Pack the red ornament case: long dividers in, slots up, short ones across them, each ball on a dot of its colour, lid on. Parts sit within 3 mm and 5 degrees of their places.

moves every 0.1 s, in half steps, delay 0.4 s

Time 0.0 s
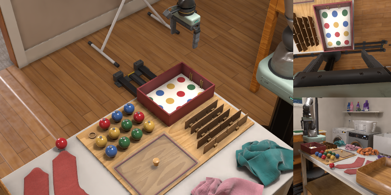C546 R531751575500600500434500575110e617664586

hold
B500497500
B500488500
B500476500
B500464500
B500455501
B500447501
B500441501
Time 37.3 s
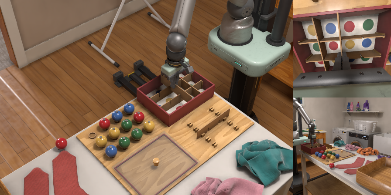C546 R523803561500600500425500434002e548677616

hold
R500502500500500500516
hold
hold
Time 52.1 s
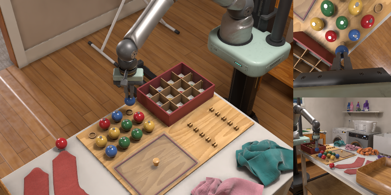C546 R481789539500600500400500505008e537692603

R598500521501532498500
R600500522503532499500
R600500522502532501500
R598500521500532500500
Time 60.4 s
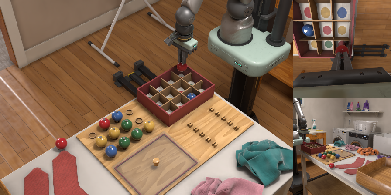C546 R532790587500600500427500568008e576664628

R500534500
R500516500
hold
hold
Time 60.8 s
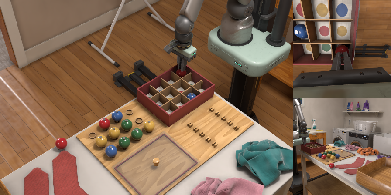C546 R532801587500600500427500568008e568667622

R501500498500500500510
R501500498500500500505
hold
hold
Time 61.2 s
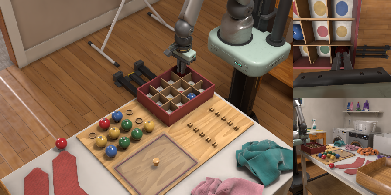C546 R532803587500600500427500568008e566668621

R500498500
R500486500
R499472497
R489462475
R474460450500498500500
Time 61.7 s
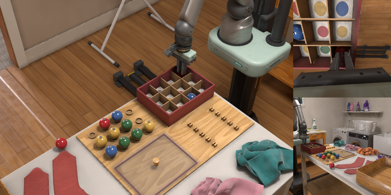C546 R532803586500600500427500568013e566668621

R465476428e475512479
R457494412500496500500
R453504405
R455504405500496500500
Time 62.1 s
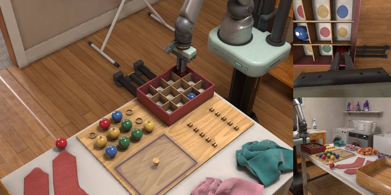C546 R529796581500600500427500568013e569667622

R455504405
R455504405498496499500
R455504405
R454502407499496502500
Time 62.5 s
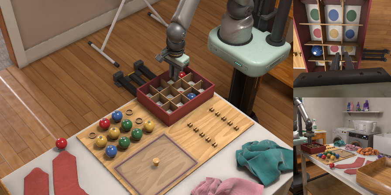C546 R521795563500600500425500566013e559673612

R454502407499496502500
R454504407499496502500
R456504410
R461504418498496499500
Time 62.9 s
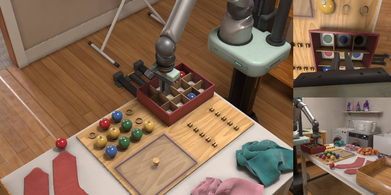C546 R511796542501600500423500564013e551684600

R470502442
R481502462
R492500480499500502500
hold
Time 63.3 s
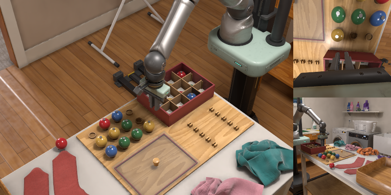C546 R501796522500600501422500562013e544698588

hold
hold
R499514502500500500507
R499528502
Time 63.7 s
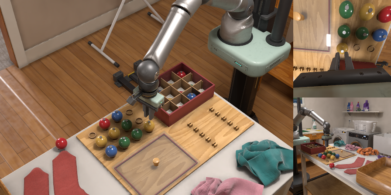C546 R498797515500600500421500561013e543702584

R500534500
R502532501
R502518501
R500506500
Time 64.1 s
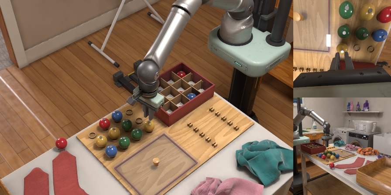C546 R498799515500600500421500561020e543703584

hold
hold
R500500500500500500480
hold
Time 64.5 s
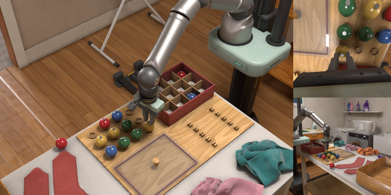C546 R498804515500600500421500561020e542705583

hold
hold
R500496500
R500484500
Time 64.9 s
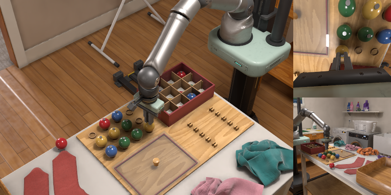C546 R498804515500600500421500561009e542705583

R500466500
R504438506
R515420513
R538430533
R560454553
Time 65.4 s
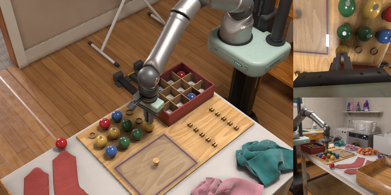C546 R498802515500600500421500561008e543703584

R576476565
R581492568
R582500571
R582500571
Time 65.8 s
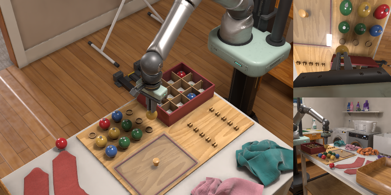C546 R504787520500600500421500561008e550690592

R582500571
R582500571
R582500571
R581500568
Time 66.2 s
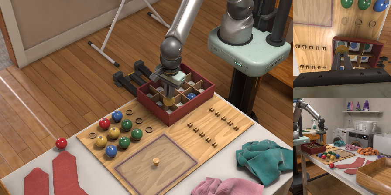C546 R524785538500600500421500561008e561676603

R578502565
R569506560
R548516541
R525522521
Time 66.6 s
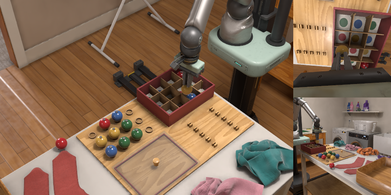C546 R540785552500600500421500561008e573667615

R508516507
hold
hold
hold
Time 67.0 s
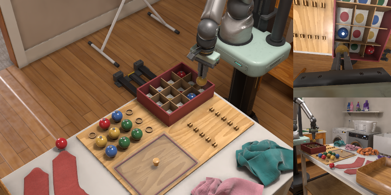C546 R553788563500600500421500561008e579664620

R500514500
R500530500
R499548497
R500560500
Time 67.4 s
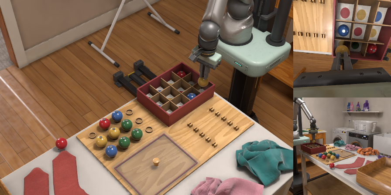C546 R553789563500600500421500561008e579665620

R500552500
R500534500
R500516500
hold
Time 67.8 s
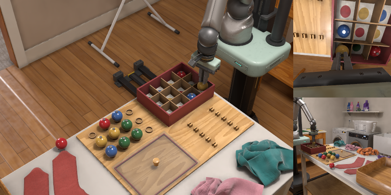C546 R553799563500600500421500561008e574668613

hold
R500500500500500500510
R500500500500500500505
hold
